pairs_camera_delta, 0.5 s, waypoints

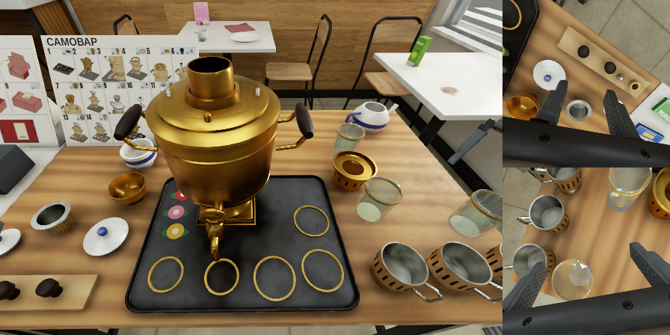R 433 20 395, -44 78 45, -50 -63 60, 110. L -366 84 276, 2 71 70, -93 26 -24, 48. Base. Head 0 46. Camera 441, 0 -69 -72

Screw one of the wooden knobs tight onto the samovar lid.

R: position x=+0 y=+0 z=+0 rotation rx=+0.0 ry=+0.0 rz=-0.1 grip=+1 | L: position x=-51 y=+82 z=+46 rotation rx=+1.2 ry=-18.0 rz=-16.6 | base forward=+0 left=+0 turn_left=+0.0
